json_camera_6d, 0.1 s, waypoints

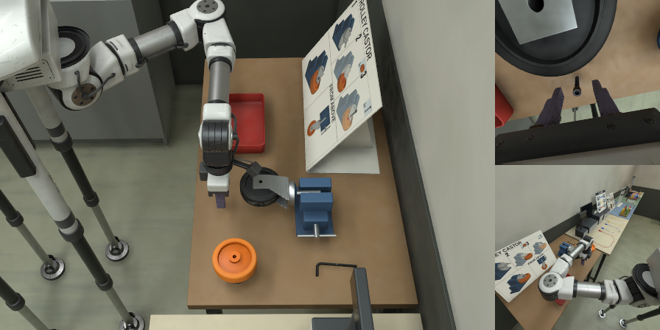R -63 71 1296, 1 59 81, -2 81 -59, 47. Camera 1150, -3 -58 -81
{"arm": {"position": [-0.063, 0.071, 1.296], "rotation": [1.000, 0.012, -0.024, -0.023, 0.808, -0.588], "gripper": 0.047}}

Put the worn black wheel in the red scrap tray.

{"arm": {"position": [-0.064, 0.067, 1.291], "rotation": [1.000, 0.007, -0.029, -0.023, 0.808, -0.588], "gripper": 0.087}}
